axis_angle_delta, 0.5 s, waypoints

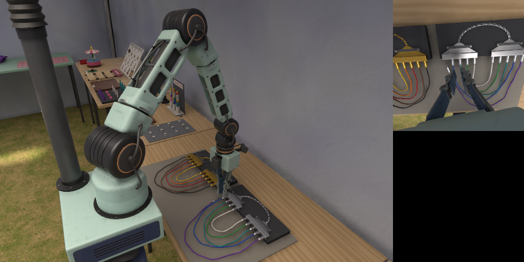R 414 111 86, -1 0 -100, 21 -98 0, 16. Base. Camera -49 -586 791, 40 79 -47, 89 -46 -1

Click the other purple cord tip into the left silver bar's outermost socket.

position: -0.4 4.5 -0.9; rotation: 0.14 0.04 0.99 2.5
base: 0.0 0.0 0.0
